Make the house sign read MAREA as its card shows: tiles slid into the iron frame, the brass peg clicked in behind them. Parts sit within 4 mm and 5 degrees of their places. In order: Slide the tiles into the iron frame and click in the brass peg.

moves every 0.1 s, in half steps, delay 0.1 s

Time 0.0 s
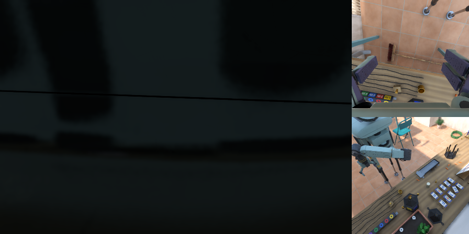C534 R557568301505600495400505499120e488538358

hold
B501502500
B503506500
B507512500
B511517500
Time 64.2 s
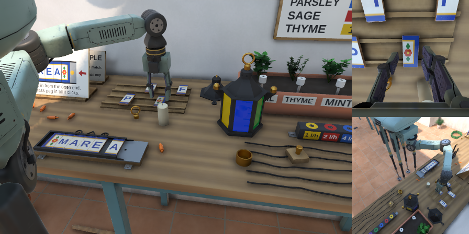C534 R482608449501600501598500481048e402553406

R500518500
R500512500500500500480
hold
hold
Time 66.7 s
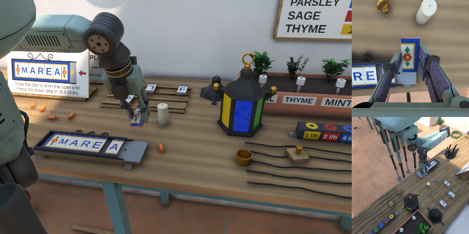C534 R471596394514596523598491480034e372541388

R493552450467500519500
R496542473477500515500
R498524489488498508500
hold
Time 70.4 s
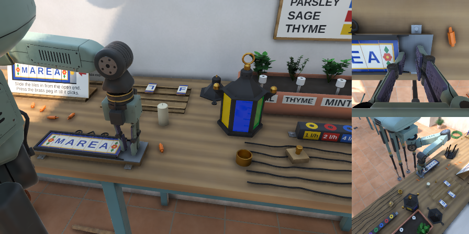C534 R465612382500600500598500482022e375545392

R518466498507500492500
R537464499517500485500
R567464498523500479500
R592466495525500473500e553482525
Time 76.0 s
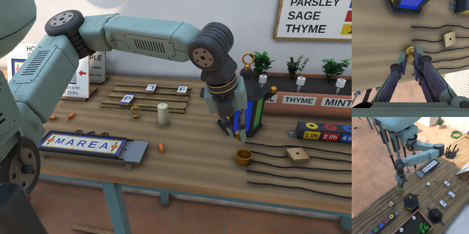C534 R532596376532593516594472480014e434543406

R379500513503498508500e390504501
R376502515503498508500
R376504516503500510500
R378504517503500510500
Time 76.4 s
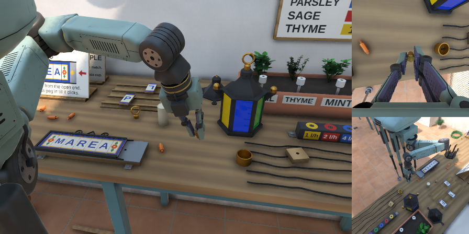C534 R507597378528594519595476480014e411543405

R378506517502498511500
R376510516496498516500e389528466
R380512516489498522500
R392514512482500525500
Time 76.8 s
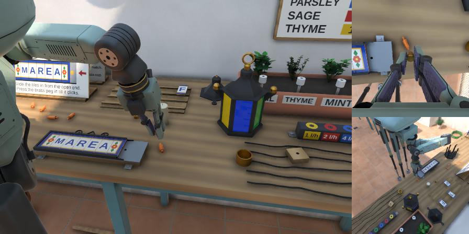C534 R481598381520596519597484480014e386547399

R407514509474500529500
R429516507475500525500
R451518505480500518500
R473514503489500511500
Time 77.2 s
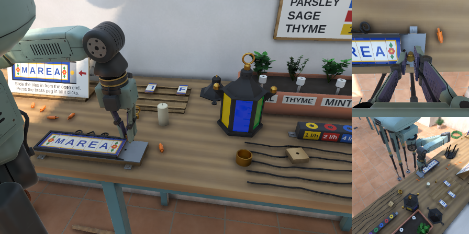C534 R463601383503600503598497482014e373552392

hold
hold
R500500500
hold
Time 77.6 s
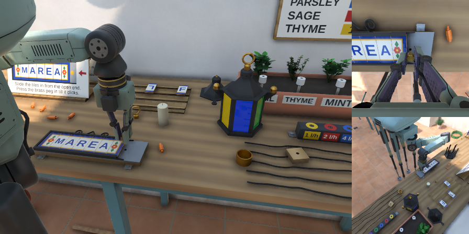C534 R461603383500600500598500482014e372552392

R500508500
R499516502
R499520502
R500516500
R500512500
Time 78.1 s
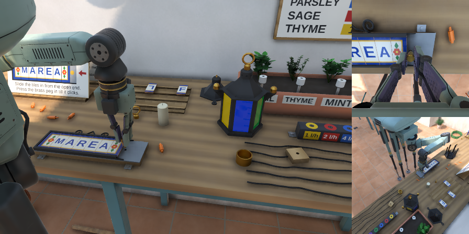C534 R461605383500600500598500482014e372554392

R500512500
R500512500e501512503
R500512500
R500514500
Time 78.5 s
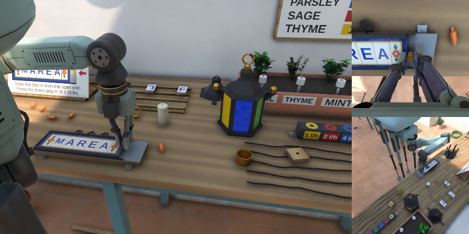C534 R461608383500600500598500482014e372555392

R500516500
R500520500
R500522500
hold
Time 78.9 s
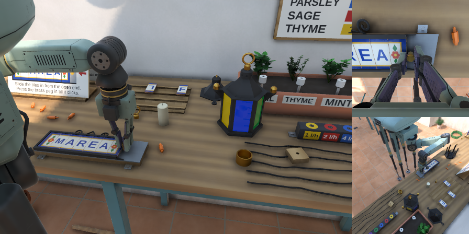C534 R461610383500600500598500482014e372556393

hold
hold
hold
R500504500
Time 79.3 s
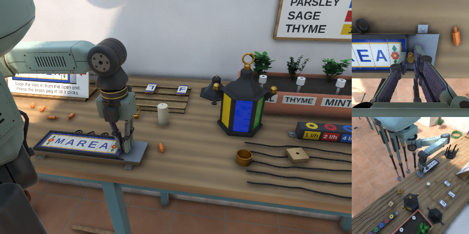C534 R461610383500600500598500482014e371557393

R500498500
hold
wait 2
R499500502500500500515
hold
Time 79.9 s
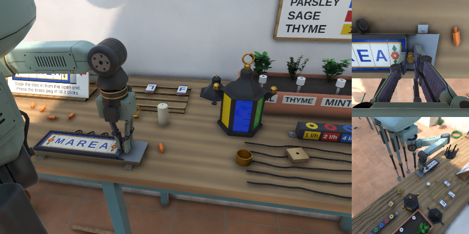C534 R461610383500600500598500482014e372557393

hold
hold
hold
hold
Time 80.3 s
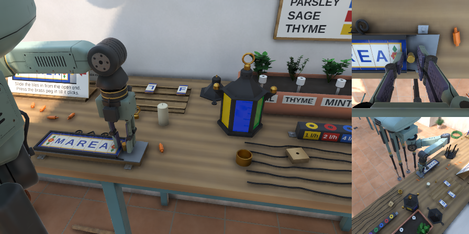C534 R461610383500600500598500482029e371557392

R501498498
R501486498
R500470500500500500540
R499458508503500499540
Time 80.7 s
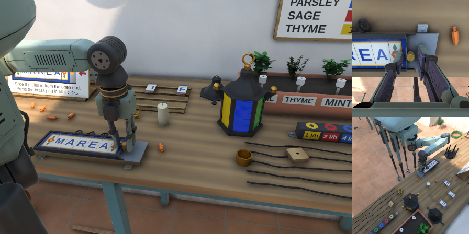C534 R461608383500600500598500482029e372556392

R498454516506500496540
R496446533513500494500
R494438549523500492500
R493438557528500489500e476490478
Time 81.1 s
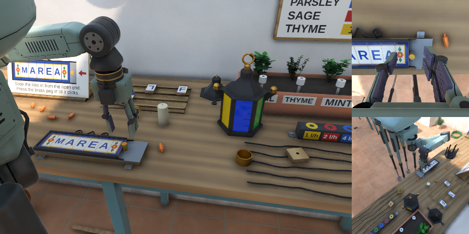C534 R460597388503600507598498482057e370552390

R491442561528500489500
R491450557525500490500
R494462543521500491500
R498480523
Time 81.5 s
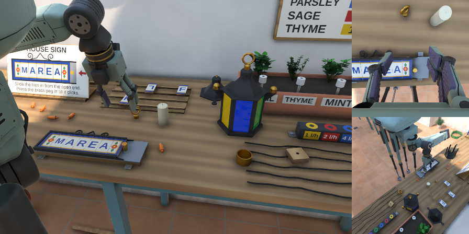C534 R459586400511596526598494481070e365550385

hold
hold
hold
hold
